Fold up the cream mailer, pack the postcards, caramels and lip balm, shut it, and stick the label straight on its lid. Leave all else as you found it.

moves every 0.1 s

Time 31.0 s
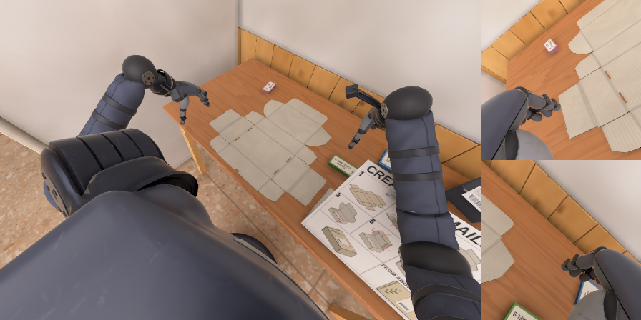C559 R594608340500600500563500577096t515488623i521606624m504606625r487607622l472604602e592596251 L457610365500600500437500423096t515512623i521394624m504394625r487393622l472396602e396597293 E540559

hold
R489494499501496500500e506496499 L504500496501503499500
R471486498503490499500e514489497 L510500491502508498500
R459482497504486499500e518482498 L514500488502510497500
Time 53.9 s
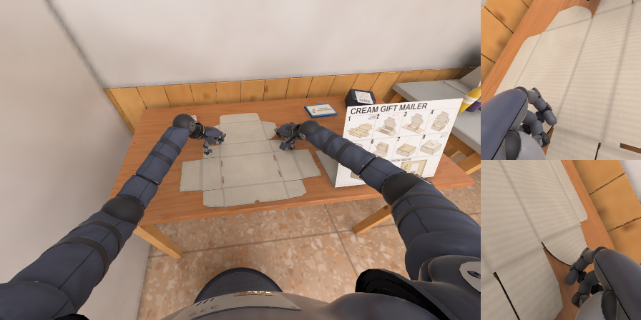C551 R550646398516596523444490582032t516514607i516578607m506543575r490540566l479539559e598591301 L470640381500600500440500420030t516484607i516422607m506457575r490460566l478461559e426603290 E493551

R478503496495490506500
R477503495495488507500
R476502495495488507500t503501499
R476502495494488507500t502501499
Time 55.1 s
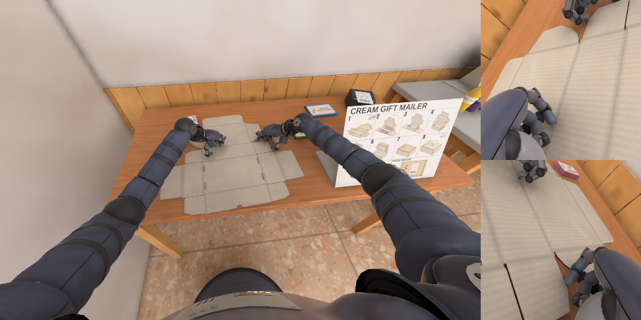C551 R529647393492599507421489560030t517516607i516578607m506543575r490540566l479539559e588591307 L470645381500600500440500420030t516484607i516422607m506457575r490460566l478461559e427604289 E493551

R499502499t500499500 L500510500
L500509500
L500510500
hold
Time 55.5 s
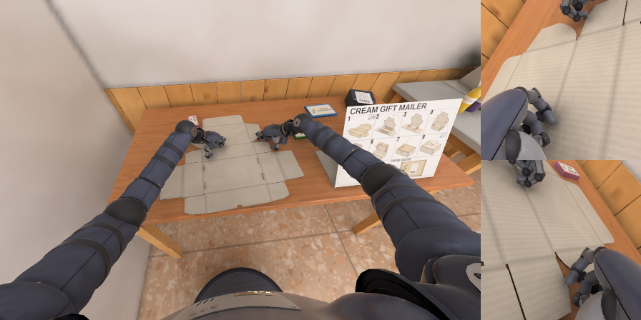C551 R529647393492599507420489560030t516516607i516578607m506543575r490540566l479539559e588591308 L470647382500600501440501420030t516484607i516422607m506457575r490460566l478461559e427605290 E493551

R500502501 L501511500
Rt500500499
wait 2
R499502502t501500500
R497502502e500497502
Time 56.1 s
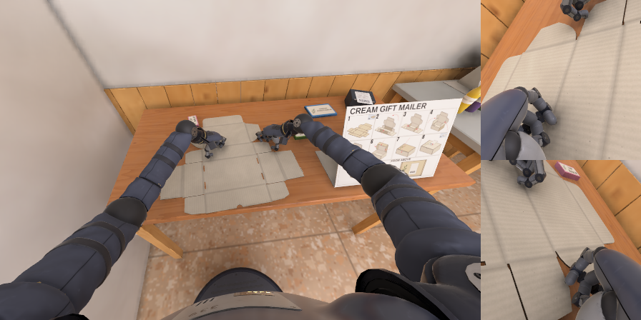C551 R529647393492599507420489560030t516516607i516578607m506543575r490540566l479539559e588591308 L470647382499600501440500420030t515484607i516422607m506457575r490460566l478461559e427604290 E493551

Li500500501
hold
L500510500t501500501
R497502502
R497501502
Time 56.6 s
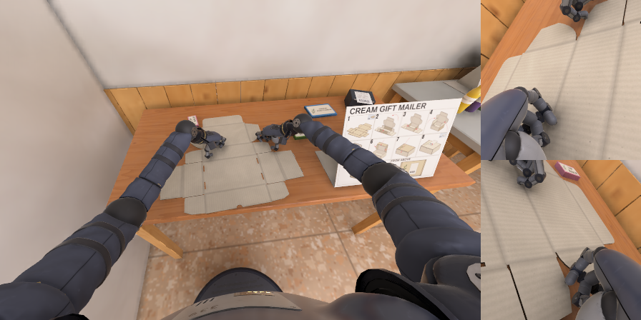C551 R528647393492599507420489560031t515515607i516578607m506543575r490540566l479539559e588590308 L470647382500600501440500420030t515484607i516422608m506457575r490460566l478461559e427605290 E493551

R496496502499497500500 L500511500t502500500
R495490501499494500500
R494486501t502501499
R493484502
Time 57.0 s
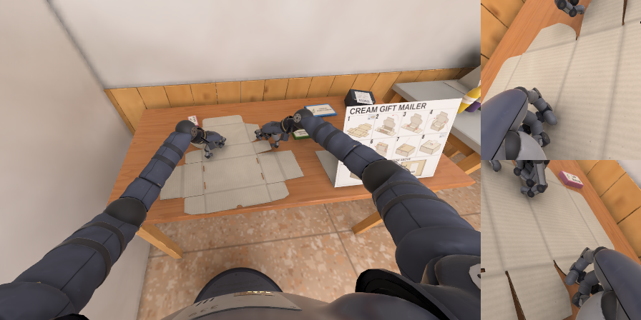C551 R527642393492599506417490555031t515515607i516578607m506543575r490540566l479539559e588589309 L470647382500600501440500420030t516484607i516422608m506457575r490460566l478461559e427605290 E493551

R491484501t503502499
R488483500
R484484499
R481485499
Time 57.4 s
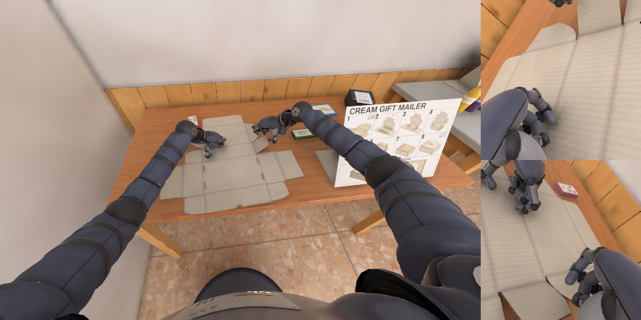C551 R524635392492599506417490555030t516516607i516578607m506543575r490540566l479539559e588586310 L470647382500600501440500420030t516484607i516422608m506457575r490460566l478461559e427605290 E493551

R479488498
R477491498
R475497498
R474504498
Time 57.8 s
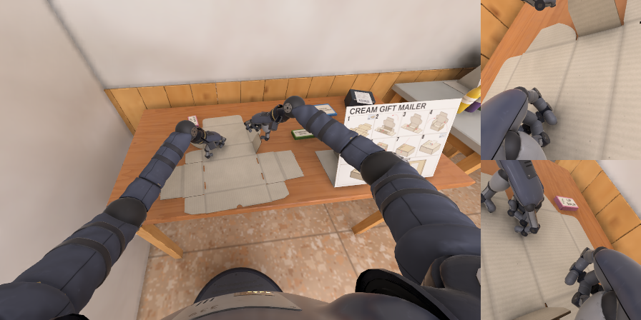C551 R514629391491599506417490555029t518517606i516578607m506543575r490540566l479539559e586585313 L470647382500600501440501420030t516484607i516422608m506457575r490460566l478461559e427605290 E493551

R473510497
R473516497t499499500
R474521497500500500500e486506503
R474521498t498498500 Li499500500
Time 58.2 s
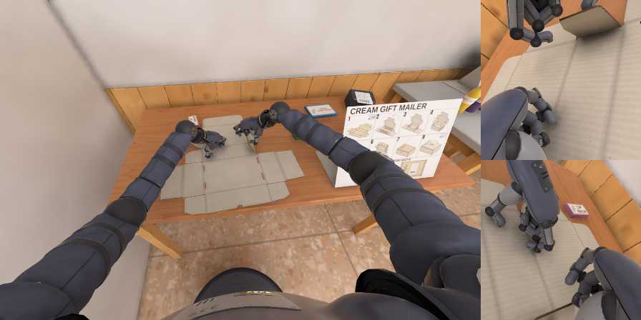C551 R503634388492600505417490555029t517517607i516578607m506543575r490540566l479539559e580586314 L470647382500600501440501420030t516484607i516422608m506457575r490460566l478461559e427605290 E493551

R475517498
R478521497t499499500 L499509500
R484523498t499499500 L494499499
R490521500 L486489497
